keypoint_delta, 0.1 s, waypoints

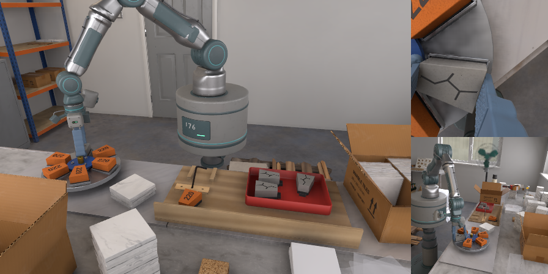R -474 494 978, 0 100 1, -32 -1 95, 66. Base. Camera 1353, 0 42 91, 100 1 0

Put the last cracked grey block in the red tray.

R504493486489506534495490514 B500500500
